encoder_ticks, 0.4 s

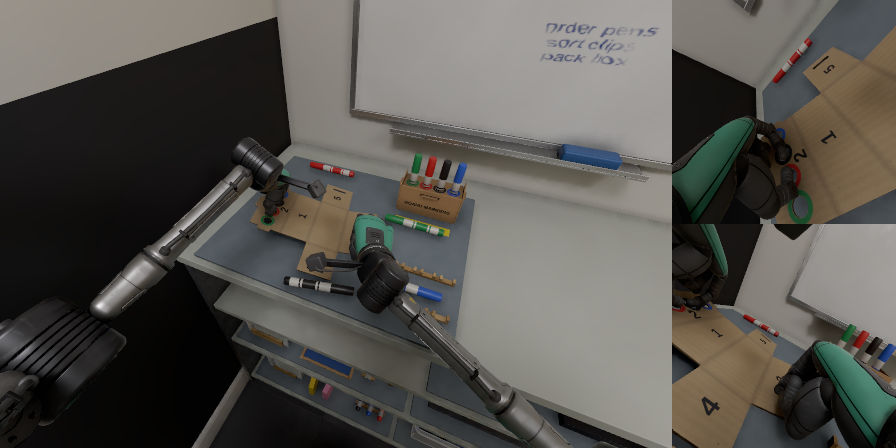R joints 22 18 -40 104 -28 -54 70, 580 -61 20, 53 14 -84, 84 -21 50, 0, tips 21 44 80, 17 48 125, 6 44 74, -10 40 66, -22 39 60. L joints 57 16 -44 76 14 -74 19, 662 121 50, 8 28 -96, -97 23 -2, 3, tips 19 -33 107, 21 -58 109, 6 -45 62, -10 -43 56, -22 -41 51. Torso joints 235. Base. Head -2 36. Camera 144 -3 490, 72 -3 -69, -3 -100 0
2299,2254,1597,3226,1728,1428,2841,0,21,44,80,17,48,125,6,44,74,-10,40,66,-22,39,60,2692,2234,1543,2912,2212,1203,2261,3,19,-33,107,21,-58,109,6,-45,62,-10,-43,56,-22,-41,51,235,0,0,2048,2025,2460

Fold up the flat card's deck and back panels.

2299,2252,1596,3213,1731,1432,2844,0,21,44,80,18,43,123,6,44,74,-10,40,66,-22,39,60,2698,2227,1542,2901,2217,1204,2254,5,19,-31,107,22,-59,109,6,-45,62,-10,-43,56,-21,-41,51,235,0,0,2048,2025,2460
